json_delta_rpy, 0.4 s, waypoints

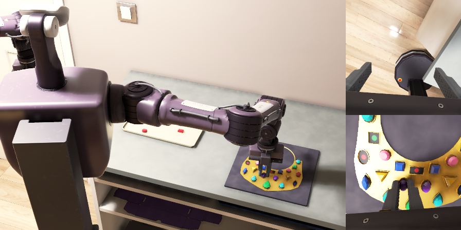R 189 -620 27, 0 0 -100, -20 -98 0, 14. L 477 194 199, 0 0 -100, 0 -100 0, 110. Base. Camera -1090 -348 1320, 78 2 -63, 0 -100 -3

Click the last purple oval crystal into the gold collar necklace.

{"right": {"position": {"x": -0.2, "y": 0.4, "z": 2.6}, "rotation": {"roll": 0.2, "pitch": 0.1, "yaw": 0.3}, "grip": 0.00}, "left": {"position": {"x": 0.0, "y": -1.3, "z": 0.9}, "rotation": {"roll": 0.0, "pitch": -0.1, "yaw": 0.0}}}
